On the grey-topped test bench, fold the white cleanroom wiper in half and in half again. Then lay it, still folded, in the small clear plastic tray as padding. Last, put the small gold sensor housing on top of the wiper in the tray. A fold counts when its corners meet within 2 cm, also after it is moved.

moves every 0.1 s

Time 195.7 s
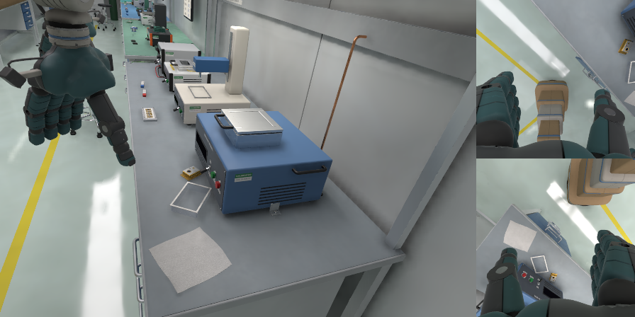C532 R433572381500600501410499544156t500404681i543593684m514593684r486593684l457593684e415452318 L386570478500600500590500456157t500597680i543407683m514407683r486407683l457407683e319528432

R498498498 L496498498
Rt500506500i500494500m500494500r500494500l500494500
Rt500511500i500489500m500489500r500489500l500489500 L497499498
Rt500511500i500489500m500489500r500489500l500489500 L497499498
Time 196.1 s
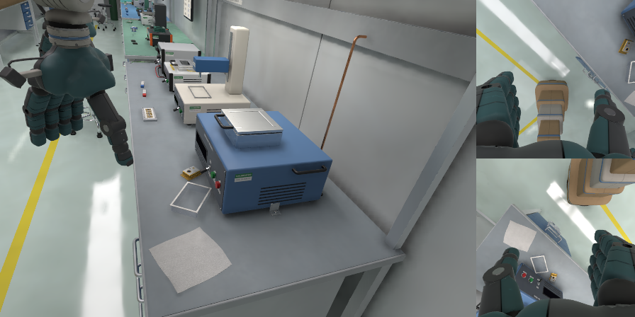C532 R433572381500600501410499544148t500411682i543585684m514585684r486585684l457585684e415452318 L386570478500600500590500456157t500597680i543407683m514407683r486407683l457407683e319528432

Rt500510499i500489500m500489500r500489500l500489500
R499498497t500509499i500489500m500489500r500489500l500489500
Rt500510499i500489499m500489499r500489499l500489499
Rt500510499i500490499m500490499r500490499l500490499
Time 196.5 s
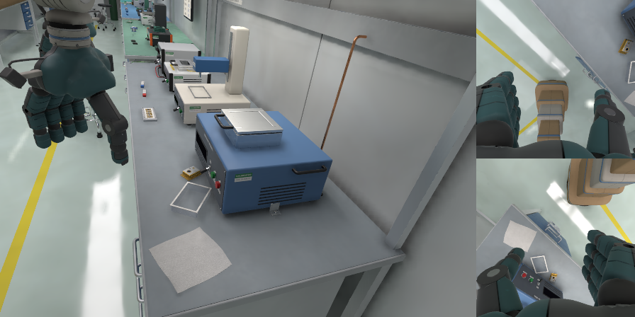C532 R433572381500600501410499544124t500422681i543572684m514572684r486572684l457572684e415452318 L386570478500600500590500456157t500597680i543407683m514407683r486407683l457407683e319528432

Rt500510500i500489500m500489500r500489500l500489500
Rt500511500i500488500m500488500r500488500l500488500
Rt500511500i500488500m500488500r500488500l500488500
Rt500511500i500488500m500488500r500488500l500488500
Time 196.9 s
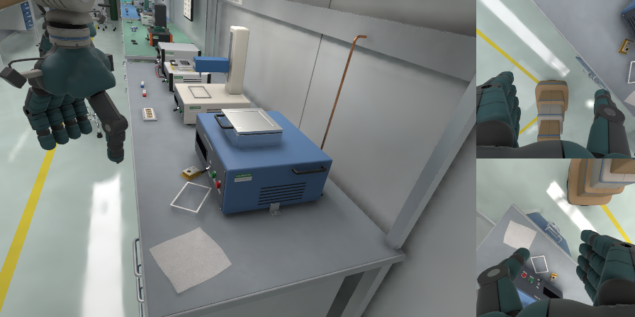C532 R433572381500600501410499544099t500433681i543558684m514558684r486558684l457558684e415452318 L386570478500600500590500456157t500597680i543407683m514407683r486407683l457407683e319528432

Rt500511500i500488500m500488500r500488500l500488500
Rt500511500i500488500m500488500r500488500l500488500
Rt500511500i500488500m500488500r500488500l500488500
Rt500511500i500488500m500488500r500488500l500488500
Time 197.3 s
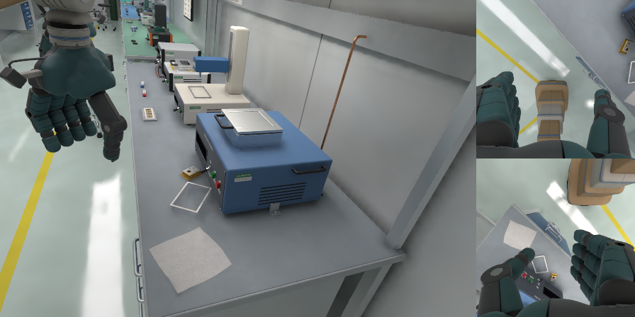C532 R433572381500600501410499544074t500444681i543544684m514544684r486544684l457544684e415452318 L386570478500600500590500456157t500597680i543407683m514407683r486407683l457407683e319528432

Rt500511500i500495500m500495500r500495500l500495500
Rt500512500i500495500m500495500r500495500l500495500
Rt500511500
Rt500504499i500496499m500496499r500496499l500496499
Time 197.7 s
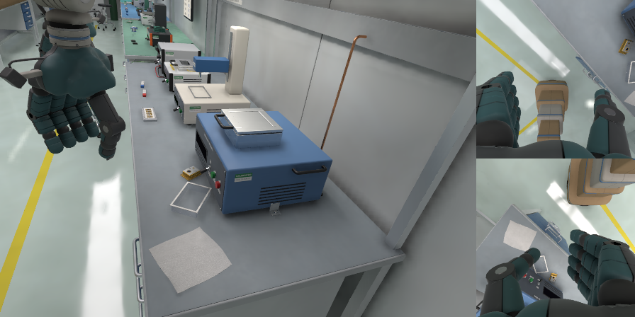C532 R433572381500600501410499544057t500455681i543538684m514538684r486538684l457538684e415452318 L386570478500600500590500456157t500597680i543407683m514407683r486407683l457407683e319528432

Rt500502500i500499500m500499500r500499500l500499500
Rt500502500i500499500m500499500r500499500l500499500
Rt500508499i500497500m500497500r500497500l500497500
Rt500503500i500499500m500499500r500499500l500499500
Rt500504499i500499500m500499500r500499500l500499500
Rt500500501i500501500m500501500r500501500l500501500
Rt500500501
Rt500499500
Ri500501500m500501500r500501500l500501500
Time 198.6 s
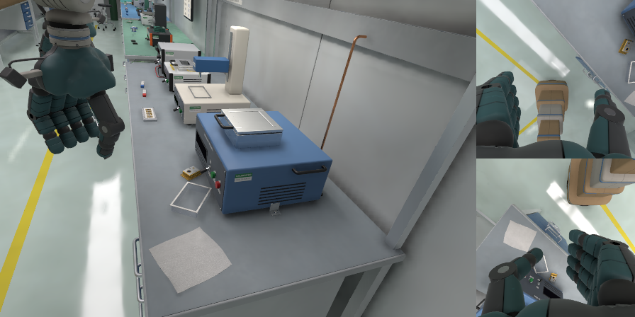C532 R433572381500600501410499544051t500460681i543537683m514537683r486537683l457537683e415452318 L386570478500600500590500456157t500597680i543407683m514407683r486407683l457407683e319528432

R498497497
R497496496
R497496496
R497496496
